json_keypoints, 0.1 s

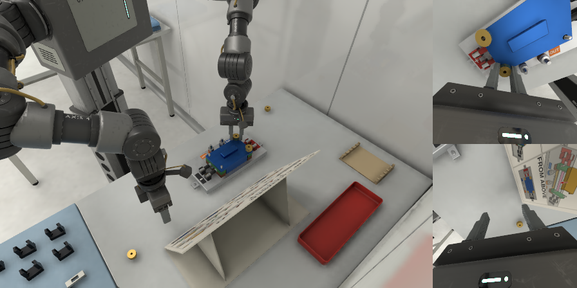R 521 -300 123, 0 0 -100, 87 -49 0, 71. L 544 81 80, 0 0 -100, -88 -47 0, 22. Base. Camera 873 -543 797, -38 57 -73, 85 53 -2
{"right": {"points": [521.3, -300.2, 242.6, 481.9, -277.9, 122.6, 560.8, -322.7, 122.6]}, "left": {"points": [544.1, 81.7, 200.1, 525.5, 71.4, 80.1, 562.9, 91.4, 80.1]}, "base": [0.0, 0.0, 0.000]}

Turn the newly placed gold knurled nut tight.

{"right": {"points": [520.7, -300.2, 242.5, 481.4, -277.9, 122.4, 560.3, -322.7, 122.5]}, "left": {"points": [543.3, 80.3, 200.2, 533.4, 80.9, 80.2, 553.4, 81.1, 80.2]}}
